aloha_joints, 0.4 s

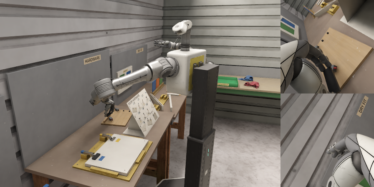R joints -2 66 36 122 -108 37 -75, 535 -383 621, 62 77 11, 78 -62 -4, 104, tips 9 -10 133, 25 112 135, 7 113 135, -11 113 131. L joints 38 73 -66 98 -72 28 109, 540 279 123, 25 2 -97, -24 97 -4, 56, tips 13 -14 134, 26 -86 136, 6 -86 135, -11 -47 60. Torso joints 900. Base. Camera -648 1398 809, 59 -75 -31, -79 -61 0
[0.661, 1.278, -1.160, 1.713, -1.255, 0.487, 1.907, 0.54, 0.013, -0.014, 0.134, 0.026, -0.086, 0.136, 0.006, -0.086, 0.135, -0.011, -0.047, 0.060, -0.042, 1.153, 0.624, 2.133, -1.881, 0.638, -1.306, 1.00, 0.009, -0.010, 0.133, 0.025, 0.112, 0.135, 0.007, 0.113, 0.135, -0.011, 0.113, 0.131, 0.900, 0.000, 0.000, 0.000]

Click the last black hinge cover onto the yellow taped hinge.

[0.447, 1.462, -1.072, 1.803, -1.094, 0.472, 1.700, 0.39, 0.012, -0.023, 0.133, 0.026, -0.082, 0.135, 0.007, -0.082, 0.134, -0.011, -0.047, 0.060, -0.040, 1.154, 0.622, 2.133, -1.883, 0.638, -1.305, 1.00, 0.009, -0.010, 0.133, 0.025, 0.112, 0.135, 0.007, 0.113, 0.135, -0.011, 0.113, 0.131, 0.900, 0.000, 0.000, 0.000]
